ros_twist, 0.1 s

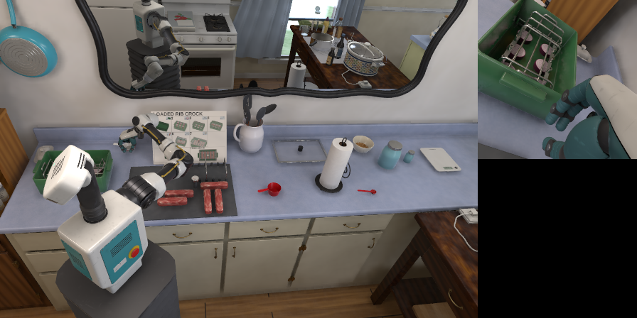R 469 -521 162, 8 11 -99, 85 51 12, 14, tips 15 32 124, 24 61 125, 6 61 126, -10 40 66, -22 39 59. Base. Camera -654 322 1312, 36 -66 -66, -84 -53 7

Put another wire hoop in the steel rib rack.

twist: {linear: {x: 0.000, y: 0.000, z: 0.000}, angular: {x: 0.00, y: 0.00, z: 0.00}}
gripper: {position: 0.014}
thumb: {thumb_x: 0.000, thumb_y: 0.000, thumb_z: 0.000}
index: {index_x: 0.000, index_y: 0.000, index_z: 0.000}
middle: {middle_x: 0.000, middle_y: 0.000, middle_z: 0.000}
ring: {ring_x: 0.000, ring_y: 0.000, ring_z: 0.000}
little: {little_x: 0.000, little_y: 0.000, little_z: 0.000}
cmd_vel: {linear: {x: -0.153, y: -0.127}, angular: {z: -0.17}}
